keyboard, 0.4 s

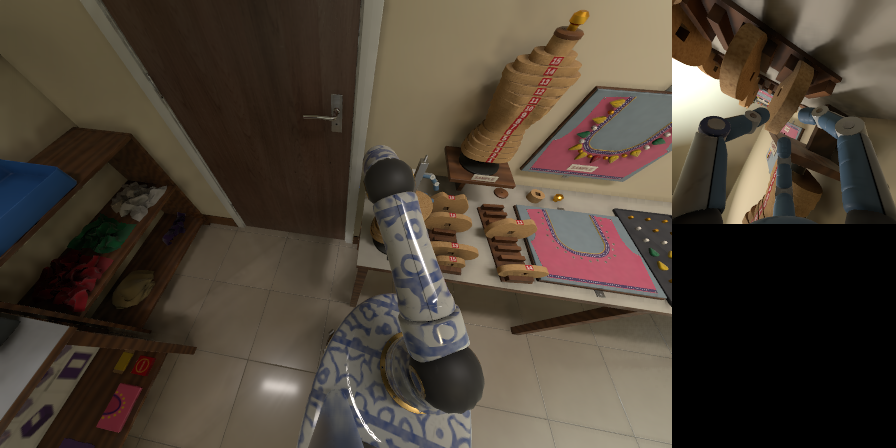R 342 633 528, 86 50 -14, 16 1 99, 38, tips 0 -27 147, 23 14 146, -23 14 146. Base. Camera 743, 0 85 53, 100 0 0

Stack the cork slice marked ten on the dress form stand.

> d15 f10 s2
